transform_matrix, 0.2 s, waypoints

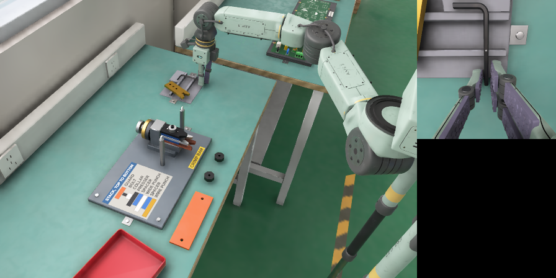R 813 -279 23, 1 0 -100, 10 -100 0, 11. Base. Camera 344 685 806, 28 -64 -71, -89 -46 6
matrix: 0.995 0.096 0.008 0.813 0.096 -0.995 -0.001 -0.279 0.008 0.002 -1.000 0.023; gripper: 0.011
base: 0.000 0.000 0.000

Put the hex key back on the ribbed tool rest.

matrix: 0.995 0.098 0.003 0.813 0.098 -0.995 -0.002 -0.278 0.002 0.003 -1.000 0.024; gripper: 0.018
